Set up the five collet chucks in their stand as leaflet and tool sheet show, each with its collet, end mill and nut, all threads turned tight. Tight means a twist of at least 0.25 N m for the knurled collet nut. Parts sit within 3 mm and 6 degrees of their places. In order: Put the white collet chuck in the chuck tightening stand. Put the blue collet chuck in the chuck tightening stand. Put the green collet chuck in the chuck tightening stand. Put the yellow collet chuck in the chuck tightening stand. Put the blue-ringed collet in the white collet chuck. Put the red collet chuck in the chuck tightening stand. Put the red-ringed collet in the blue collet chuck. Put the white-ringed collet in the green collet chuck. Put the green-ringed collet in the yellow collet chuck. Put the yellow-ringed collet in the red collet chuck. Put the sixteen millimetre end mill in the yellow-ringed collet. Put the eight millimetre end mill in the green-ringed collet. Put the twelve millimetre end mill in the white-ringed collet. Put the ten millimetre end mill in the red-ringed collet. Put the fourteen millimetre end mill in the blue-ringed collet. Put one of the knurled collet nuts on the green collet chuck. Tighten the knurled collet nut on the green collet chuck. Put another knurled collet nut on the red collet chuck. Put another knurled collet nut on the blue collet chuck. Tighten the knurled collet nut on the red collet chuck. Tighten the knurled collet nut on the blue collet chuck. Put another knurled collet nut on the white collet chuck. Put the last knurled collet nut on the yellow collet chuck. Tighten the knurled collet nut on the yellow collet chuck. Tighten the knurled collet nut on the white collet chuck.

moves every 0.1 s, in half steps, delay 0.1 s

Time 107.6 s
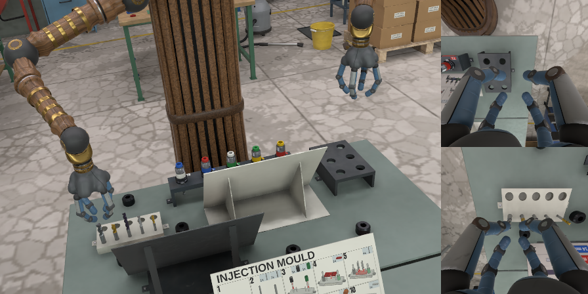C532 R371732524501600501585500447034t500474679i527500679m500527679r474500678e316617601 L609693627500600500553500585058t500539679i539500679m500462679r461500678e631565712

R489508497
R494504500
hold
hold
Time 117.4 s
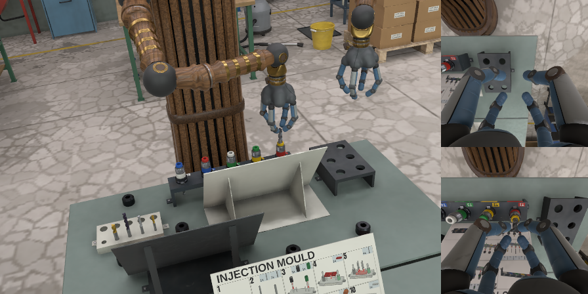C532 R531709604501600500585499447028t500476679i524500679m500523678r476499678e434634563 L609693627500600500553500585058t500539679i539500679m500462679r461500678e631564712

R409494448e406494480
R406514445e404496487
R407524447e402500493
R409524448e403500499
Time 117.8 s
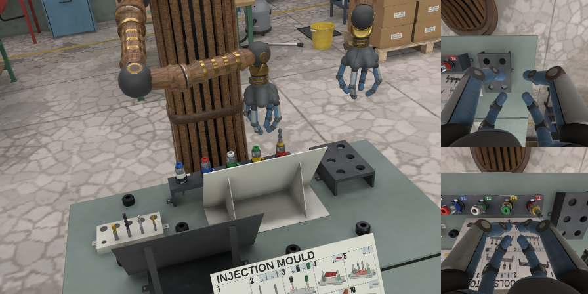C532 R513706593501600500585499447025t500477679i522500679m500522678r477500678e414632558 L609693627500600500553500585058t500539679i539500679m500462679r461500678e631564712

R411522448e406498503
R411522448e405496507
R408524446e406494511
R407524447498500500500e407490515
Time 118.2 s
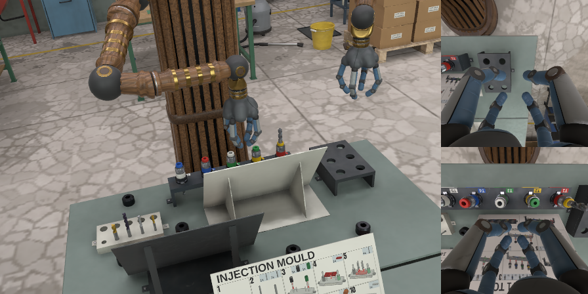C532 R493711582500600500585500447025t500478679i522500679m500522678r477500678e391632559 L609693627500600500553500585058t500539679i539500679m500462679r461500678e631565712

R407524449e410488518
R409522448e415486521
R408522446e420490526
R408524446e422486527
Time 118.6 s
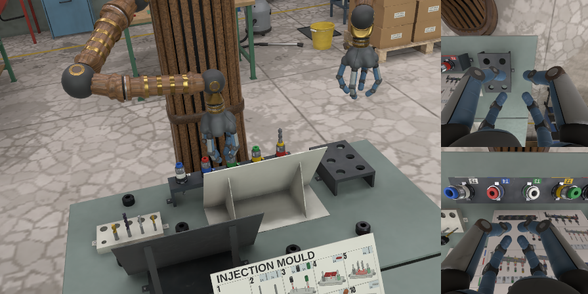C532 R473717570501600500585499447025t500478679i522500679m500522678r477500678e370630564 L609693627500600500553500585058t500539679i539500679m500462679r461500678e631565712

R409524448e427484528
R411522448e433484529
R408522446e438488532
R408524446e444486530
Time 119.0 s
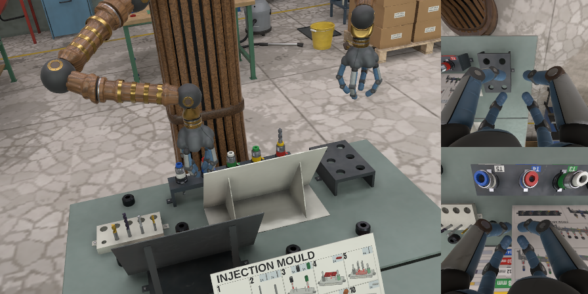C532 R454722558500600500585500447025t500478679i522500679m500522678r477500678e353627571 L609693627500600500553500585058t500539679i539500679m500462679r461500678e631565712

R409524448
R409524448
R408522446
R409524448e463488526
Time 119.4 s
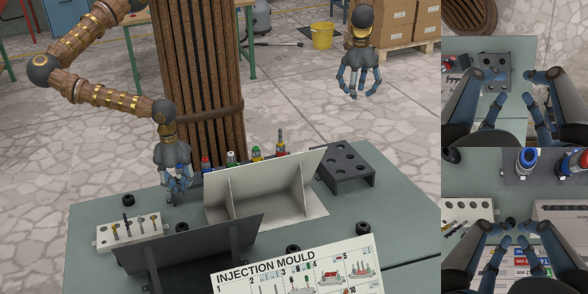C532 R434728546500600500585500447025t500478679i523500679m500522678r477500678e340624578 L609693627500600500553500585058t500539679i539500679m500462679r461500678e631565712

R416528451e470492522
R426530459e480498517
R450528471
R471524484
